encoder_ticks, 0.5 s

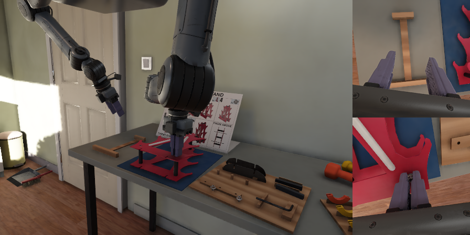R joints -18 6 -47 104 76 -81 157, 211 -85 97, 0 0 -100, -10 -99 0, 8. L joints 42 76 -111 127 7 -43 -104, 284 287 174, 45 -12 -89, -26 -97 0, 53. Torso joints 651. Base. Camera -415 -477 400, 82 52 -24, 54 -84 4
1849,2113,1510,3229,2917,1130,3829,8,2527,2911,789,3488,2132,1560,864,53,651,0,0,2048

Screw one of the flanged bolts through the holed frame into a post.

1854,2183,1485,3262,2713,1095,3567,23,2528,2911,789,3488,2132,1560,864,53,651,0,0,2048
